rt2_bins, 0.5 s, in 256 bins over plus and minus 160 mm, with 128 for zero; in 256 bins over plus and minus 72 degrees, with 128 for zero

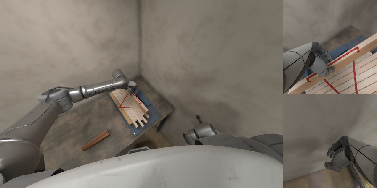R 196 -457 127, 10 -3 -99, -23 -97 1, 23, tips 15 31 134, 25 70 135, 7 70 135, -11 71 131. L 603 -26 142, -17 12 -98, -41 89 18, 14, tips 16 -35 134, 25 -66 135, 6 -66 135, -11 -65 132. Base. Head -10 54. Camera 126 -14 805, 57 -10 -81, -18 -98 0

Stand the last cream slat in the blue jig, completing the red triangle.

0 128 128 128 128 128 128 198 128 128 128 128 128 128 128 128 128 128 128 128 139 95 115 131 129 127 254 128 128 128 128 128 128 128 128 128 128 128 128 128 128 128 128 128
